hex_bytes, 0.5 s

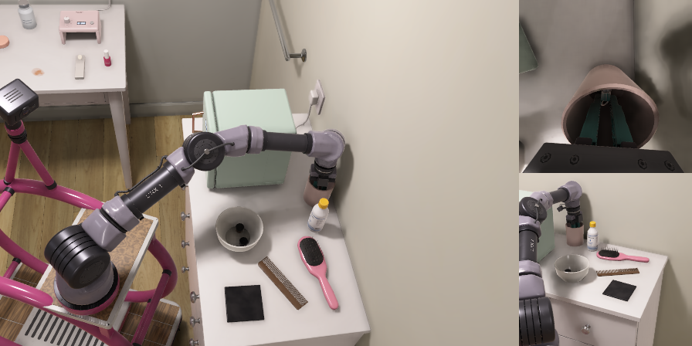R 359 1408 970, 4 99 -10, 100 -5 -8, 16. Camera 1439, 9 80 60, 99 -12 0

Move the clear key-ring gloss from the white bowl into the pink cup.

7FF7FD8018067EE7FF9D7
